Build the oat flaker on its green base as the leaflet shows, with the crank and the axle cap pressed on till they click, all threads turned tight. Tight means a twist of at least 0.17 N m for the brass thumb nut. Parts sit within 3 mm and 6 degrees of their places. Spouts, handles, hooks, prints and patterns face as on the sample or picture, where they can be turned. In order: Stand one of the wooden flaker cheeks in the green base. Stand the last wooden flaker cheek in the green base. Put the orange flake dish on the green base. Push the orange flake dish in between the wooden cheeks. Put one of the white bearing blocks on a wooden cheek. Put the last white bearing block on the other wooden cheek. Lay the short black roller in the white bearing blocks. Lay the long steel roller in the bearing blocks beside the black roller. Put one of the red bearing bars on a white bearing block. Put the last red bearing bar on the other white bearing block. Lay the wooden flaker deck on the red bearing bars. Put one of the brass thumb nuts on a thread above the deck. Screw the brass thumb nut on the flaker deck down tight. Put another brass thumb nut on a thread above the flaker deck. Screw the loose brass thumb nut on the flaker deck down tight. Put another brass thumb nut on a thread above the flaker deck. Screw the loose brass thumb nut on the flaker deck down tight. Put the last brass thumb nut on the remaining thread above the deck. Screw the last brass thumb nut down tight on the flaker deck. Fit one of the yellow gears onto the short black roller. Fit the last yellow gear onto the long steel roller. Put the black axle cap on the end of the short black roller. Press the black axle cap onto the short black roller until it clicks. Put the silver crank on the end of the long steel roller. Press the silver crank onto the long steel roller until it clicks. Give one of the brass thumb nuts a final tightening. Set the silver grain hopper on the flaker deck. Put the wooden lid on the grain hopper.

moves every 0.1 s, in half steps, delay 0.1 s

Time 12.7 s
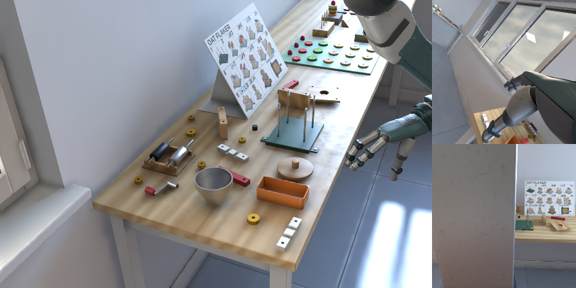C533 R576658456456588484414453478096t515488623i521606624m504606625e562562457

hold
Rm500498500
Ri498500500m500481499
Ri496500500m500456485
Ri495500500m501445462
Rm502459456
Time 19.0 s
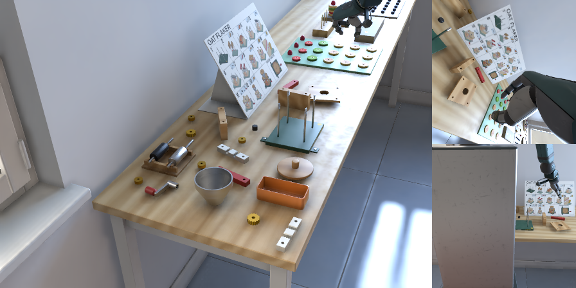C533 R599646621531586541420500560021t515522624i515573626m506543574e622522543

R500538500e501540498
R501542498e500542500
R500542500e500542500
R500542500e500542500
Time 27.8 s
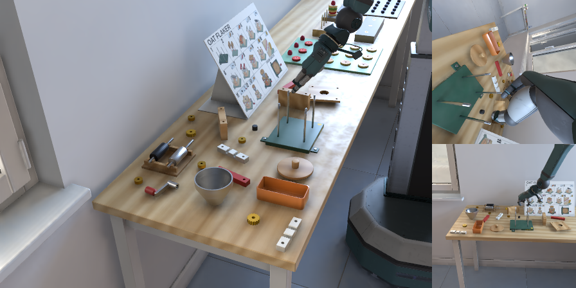C533 R557671587458586530442500418021t515522624i515573626m506543574e634548610

B447500493
B451500494
B454500495
B459500495
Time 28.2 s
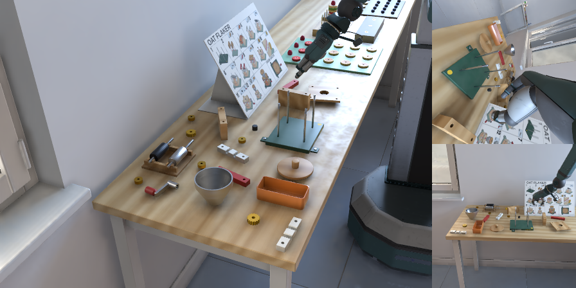C533 R563671611459586530441500419021t515522624i515573626m506543574e640548633

B464500495
B469500496
B474500497
B479500497
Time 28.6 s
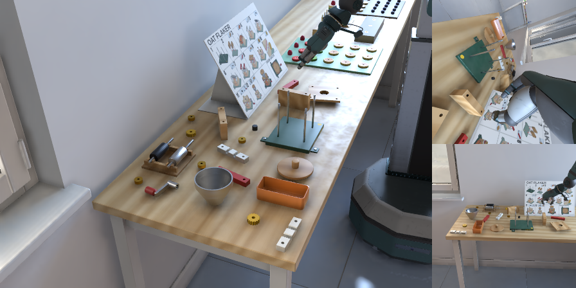C533 R567671627459586531440500420021t515522624i515573626m506543574e645548649

B484500498
B489500499
hold
hold
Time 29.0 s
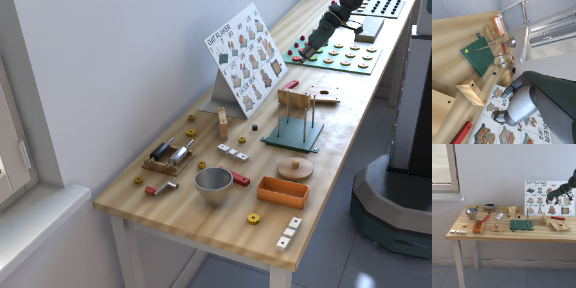C533 R569671634459586531439500420021t515522624i515573626m506543574e647548657

hold
hold
hold
R493518495
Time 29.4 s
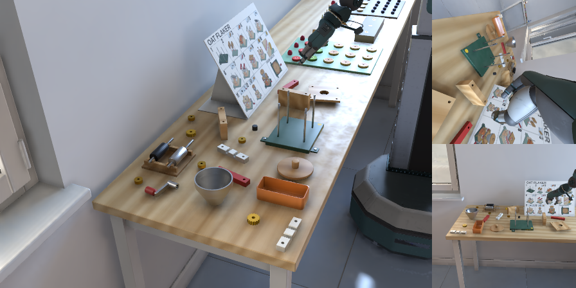C533 R569671634459586531439500420021t515522624i515573626m506543574e647548657

R484538487
R477554482500498500500
R474562480
R474564480499498502500
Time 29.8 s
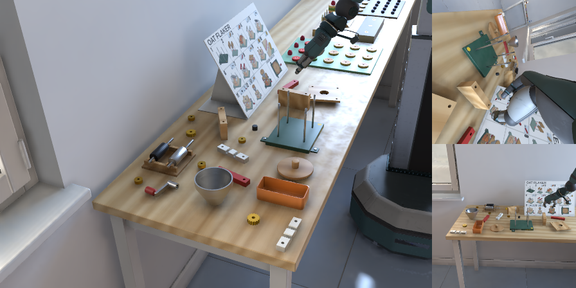C533 R565680631459586531440500420021t515522624i515573626m506543574e643554655

R475564481
R483560484
R493552491500498500500
R498540495
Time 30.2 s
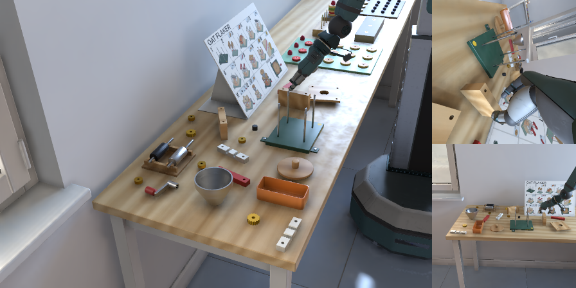C533 R560693628459586530441500419021t515522624i515573626m506543574e636567651

R499526497
R500514500
hold
hold
